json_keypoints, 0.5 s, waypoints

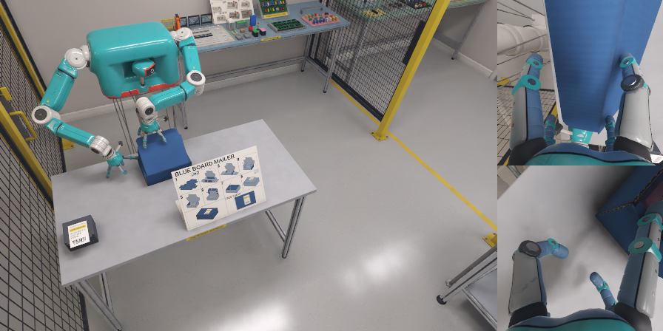R 407 -223 887, 1 35 -94, 100 2 1, 46, tips 0 -30 111, 98 0 107, 0 30 111, -96 0 108. L 408 -53 1048, -11 0 -99, 68 73 -8, 126, tips 0 74 123, 73 0 124, 0 -72 124, -74 0 123. Base. Camera 1692 -203 2185, -59 34 -74, 44 89 5
{"right": {"points": [406.0, -265.3, 999.2, 373.8, -223.8, 886.4, 439.8, -222.5, 887.3], "thumb": [0.0, -29.5, 111.3], "index": [97.8, 0.0, 106.9], "middle": [0.0, 29.9, 111.2], "ring": [-96.0, 0.0, 108.5]}, "left": {"points": [421.1, -52.8, 1166.8, 457.8, 0.0, 1041.9, 357.8, -105.9, 1053.2], "thumb": [0.0, 73.6, 122.7], "index": [72.5, 0.0, 123.5], "middle": [0.0, -71.9, 123.6], "ring": [-73.8, 0.0, 122.8]}, "base": [0.0, 0.0, 0.000]}

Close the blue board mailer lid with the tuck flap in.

{"right": {"points": [405.7, -263.1, 997.5, 373.1, -223.9, 883.9, 439.1, -222.5, 884.7], "thumb": [0.0, -30.2, 110.6], "index": [97.6, 0.0, 104.5], "middle": [0.0, 29.8, 111.3], "ring": [-96.3, 0.0, 108.2]}, "left": {"points": [418.9, -52.6, 1154.2, 449.1, -0.2, 1027.4, 349.9, -106.1, 1044.1], "thumb": [0.0, 71.0, 123.5], "index": [72.8, 0.0, 123.4], "middle": [0.0, -72.3, 123.5], "ring": [-70.7, 0.0, 123.8]}, "base": [0.1, 0.0, 0.000]}
